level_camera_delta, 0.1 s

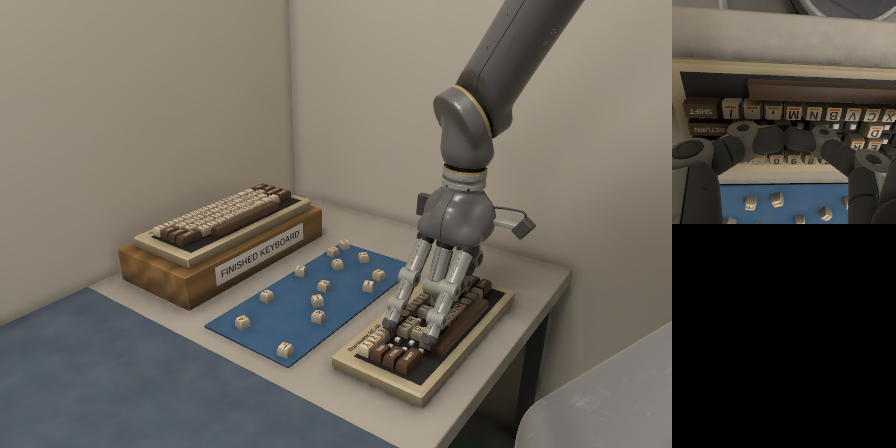R 166 459 750, -4 100 -4, -59 -6 -80, 0, tips 0 -11 155, 30 122 159, 0 9 158, -30 120 161. Camera 497, 0 41 91, 100 0 0

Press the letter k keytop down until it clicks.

R493481502499499500505t500494503i500502498m500505502r500505496
